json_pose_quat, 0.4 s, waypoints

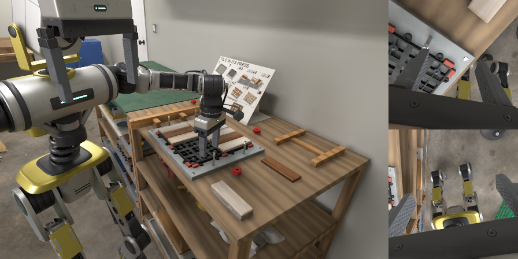R 394 -85 1258, 0 0 -100, 0 -100 0, 110. L 395 255 966, 0 0 -100, 0 -100 0, 64. Base. Camera 717 -290 1364, -51 72 -46, 81 58 2
{"right": {"position": [0.394, -0.085, 1.258], "rotation": [0.001, 1.000, 0.000, 0.000], "gripper": 0.110}, "left": {"position": [0.395, 0.255, 0.966], "rotation": [0.001, 1.000, -0.002, 0.002], "gripper": 0.064}, "base": [0.000, 0.000, 0.000]}

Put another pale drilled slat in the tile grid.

{"right": {"position": [0.394, -0.086, 1.258], "rotation": [0.000, 1.000, -0.001, 0.000]}, "left": {"position": [0.401, 0.252, 0.966], "rotation": [0.000, 1.000, -0.013, 0.001]}, "base": [0.000, 0.000, -0.002]}
